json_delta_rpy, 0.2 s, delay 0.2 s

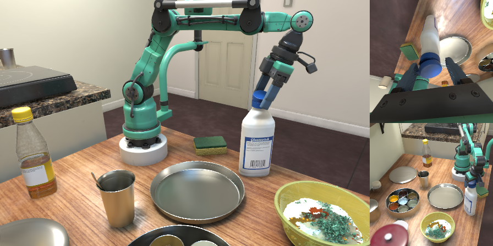R 327 64 210, -33 -12 -93, 55 -83 -9, 54. Camera 485 -524 396, -50 78 -39, 85 53 -2

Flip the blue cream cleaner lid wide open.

{"arm": {"position": {"x": 1.8, "y": -3.0, "z": 8.3}}}
